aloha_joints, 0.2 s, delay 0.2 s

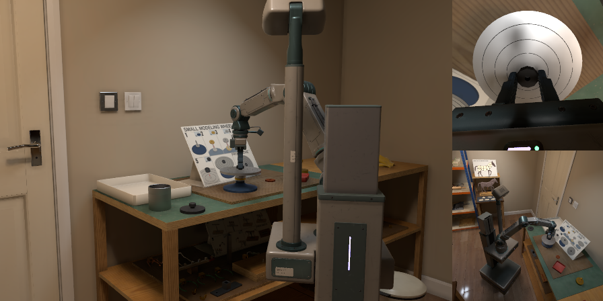R joints -31 36 15 75 -9 70 -53, 508 386 120, 0 0 -100, -99 -17 0, 33. Torso joints 389. Base. Camera -1281 130 419, 98 17 -13, 18 -98 0
[-0.549, 0.624, 0.264, 1.311, -0.162, 1.228, -0.925, 0.30, 0.389, 0.000, 0.000, 0.000]

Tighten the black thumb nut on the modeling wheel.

[-0.660, 0.608, 0.080, 1.320, -0.046, 1.215, -0.123, 0.21, 0.389, 0.000, 0.000, 0.000]
